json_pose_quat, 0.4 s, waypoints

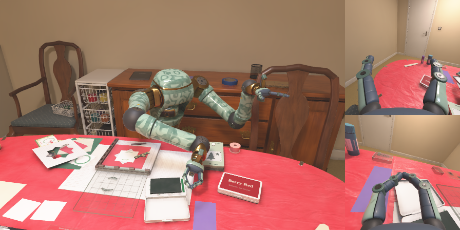R 620 -310 79, 65 -75 -16, -68 -66 32, 0, tips 0 -4 96, 0 3 97. L 574 104 240, 92 -37 11, -37 -93 0, 83, tips 0 50 96, 0 -49 97. Camera 1035 -657 547, -75 52 -42, 57 82 -1
{"right": {"position": [0.620, -0.310, 0.079], "rotation": [0.363, 0.737, -0.197, 0.535], "gripper": 0.000, "thumb": [0.000, -0.004, 0.096], "index": [0.000, 0.003, 0.097]}, "left": {"position": [0.574, 0.104, 0.240], "rotation": [0.142, 0.656, -0.127, 0.730], "gripper": 0.083, "thumb": [0.000, 0.050, 0.096], "index": [0.000, -0.049, 0.097]}}

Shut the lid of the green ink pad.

{"right": {"position": [0.612, -0.324, 0.080], "rotation": [0.317, 0.769, -0.214, 0.512], "thumb": [0.000, -0.007, 0.095], "index": [0.000, 0.005, 0.095]}}
